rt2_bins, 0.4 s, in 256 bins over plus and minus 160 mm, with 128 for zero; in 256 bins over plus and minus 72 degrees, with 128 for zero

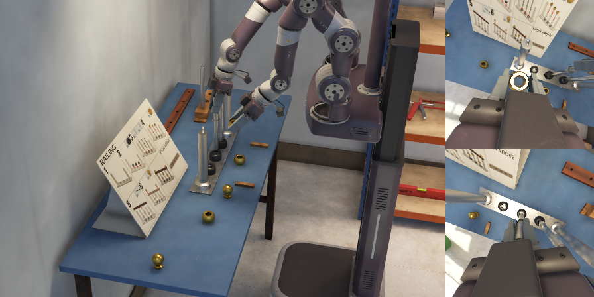R 474 71 223, 23 15 -96, 53 -85 0, 19. L 365 243 270, 64 11 -76, 17 -99 0, 43. Base. Camera -27 2129 1415, 19 -82 -54, -97 -23 1

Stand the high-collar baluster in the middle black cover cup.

0 128 128 123 128 128 127 255 128 128 128 128 128 128 166 128 128 128
